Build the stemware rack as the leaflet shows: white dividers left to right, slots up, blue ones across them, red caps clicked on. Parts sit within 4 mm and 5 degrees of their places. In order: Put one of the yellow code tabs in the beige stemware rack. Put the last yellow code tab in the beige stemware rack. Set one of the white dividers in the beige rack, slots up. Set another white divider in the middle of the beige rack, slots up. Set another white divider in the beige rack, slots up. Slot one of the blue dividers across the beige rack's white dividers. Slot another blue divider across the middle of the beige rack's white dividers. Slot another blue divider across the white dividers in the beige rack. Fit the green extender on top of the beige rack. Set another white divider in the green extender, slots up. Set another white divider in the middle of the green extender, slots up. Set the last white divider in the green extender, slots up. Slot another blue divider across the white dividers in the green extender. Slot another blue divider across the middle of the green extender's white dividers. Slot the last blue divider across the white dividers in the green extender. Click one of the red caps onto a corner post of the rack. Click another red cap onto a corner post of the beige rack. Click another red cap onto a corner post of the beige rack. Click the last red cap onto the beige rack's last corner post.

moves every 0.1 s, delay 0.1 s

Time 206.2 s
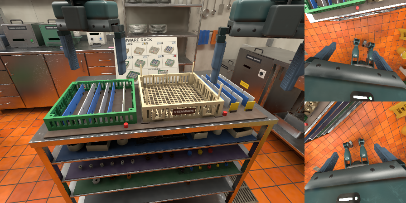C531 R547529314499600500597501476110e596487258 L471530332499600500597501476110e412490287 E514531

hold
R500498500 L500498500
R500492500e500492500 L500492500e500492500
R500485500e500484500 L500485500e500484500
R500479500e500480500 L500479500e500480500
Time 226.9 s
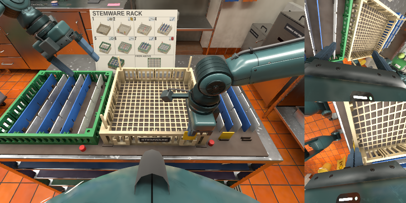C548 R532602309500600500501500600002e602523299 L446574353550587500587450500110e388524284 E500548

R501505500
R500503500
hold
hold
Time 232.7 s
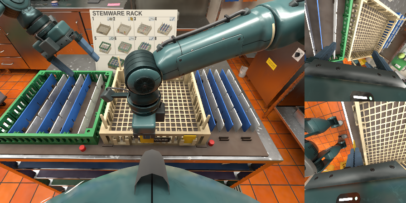C548 R492595304501600500501500600002e563519311 L446574353550587500587450500110e388524284 E500548

R455505511
R469505512
R482504511
R493503508
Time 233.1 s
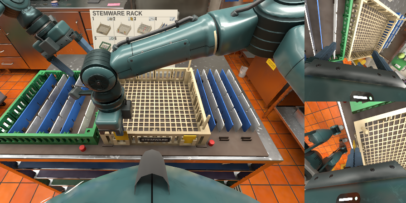C548 R478597307501600500501500600002e551522311 L446574353550587500587450500110e388524284 E500548

L500500500
hold
R500500500
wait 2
R500500501
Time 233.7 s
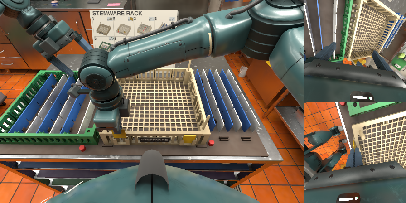C548 R477597308500600500501500600002e550523311 L446574353550587500587450500110e388524284 E500548

R500502503e498496499
R500503503e498500500
R500504501e498501500
R500506500e499502500
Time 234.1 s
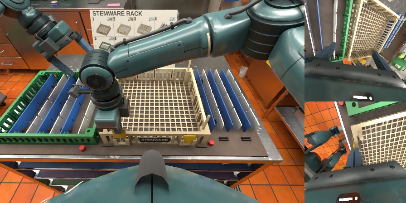C548 R477598309500600500501500600002e549523311 L446574353550587500587450500110e388524284 E500548

R500506500e498503500
R500505500e500505501
R500505500e499505501
R500505500e498501500
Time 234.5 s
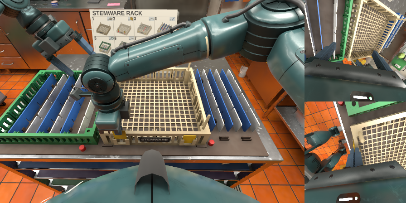C548 R477601309500600500501500600002e549524311 L446574353550587500587450500110e388524284 E500548

R500506500e499501500
R500505500e498502500
R500503500e499502500
Re499501500
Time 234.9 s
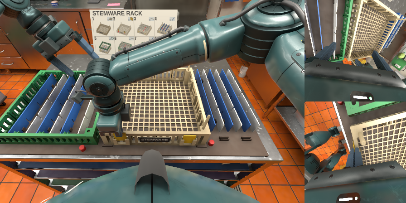C548 R477603309500600500501500600002e548525311 L446574353550587500587450500110e388524284 E500548

hold
hold
R500501500500500500513
hold
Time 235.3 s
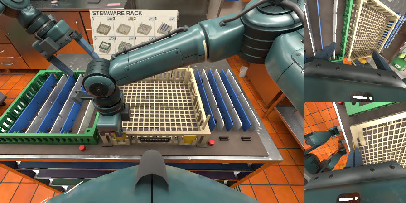C548 R477603309500600500501500600003e548525311 L446574353550587500587450500110e388524284 E500548

R500500500
hold
hold
hold
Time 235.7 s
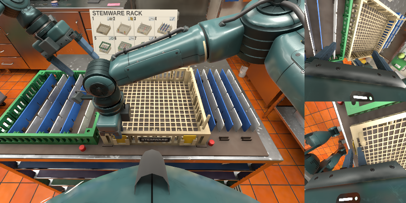C548 R477603309500600500501500600015e548525311 L446574353550587500587450500110e388524284 E500548

hold
hold
hold
R501493501
